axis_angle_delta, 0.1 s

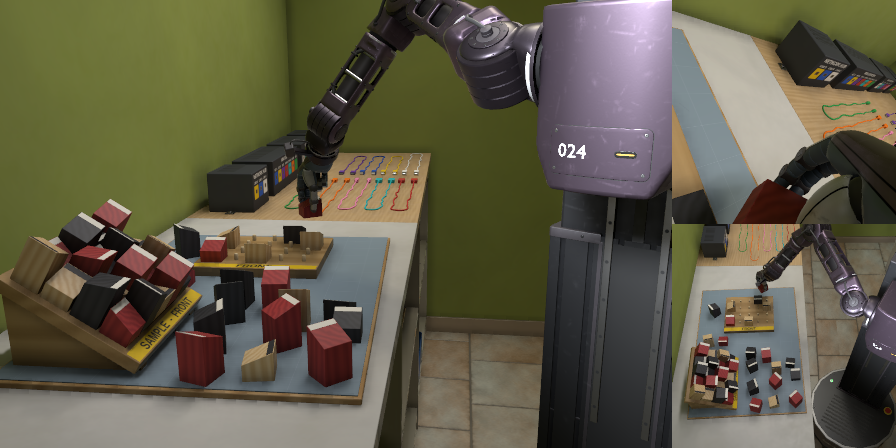R -34 -640 98, 0 0 -100, -46 -89 0, 34, tips 13 16 105, 20 63 105, 5 63 105, -8 34 50, -17 33 45. Base. Camera 877 276 393, -71 -66 -25, -67 74 -2

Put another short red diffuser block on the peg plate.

position: 3.8 -2.8 -0.1; rotation: -0.02 -0.01 1.00 24.5; gripper: 1.9; thumb: 0.3 3.1 -1.0; index: -0.1 -1.7 -0.4; middle: 0.0 -1.7 -0.6; ring: 0.0 0.0 -0.1; little: 0.0 0.1 -0.1
base: 0.0 0.0 0.0
